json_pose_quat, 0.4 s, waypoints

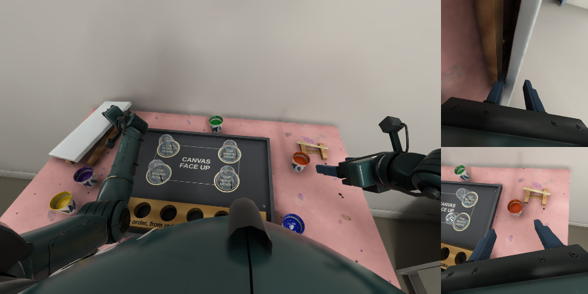R 409 -251 157, 59 23 -77, 36 -93 0, 76. L 615 485 59, 49 79 -37, 6 40 92, 36. Base. Head 6 50. Camera 106 8 554, 64 7 -77, 11 -99 0
{"right": {"position": [0.409, -0.251, 0.157], "rotation": [0.065, -0.925, -0.173, -0.332], "gripper": 0.076}, "left": {"position": [0.615, 0.485, 0.059], "rotation": [0.197, 0.165, 0.812, 0.524], "gripper": 0.036}, "base": [0.000, 0.000, 0.000], "head": [0.106, 0.872]}

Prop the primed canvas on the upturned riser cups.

{"left": {"position": [0.614, 0.482, 0.064], "rotation": [0.207, 0.157, 0.796, 0.546], "gripper": 0.008}, "head": [0.104, 0.871]}
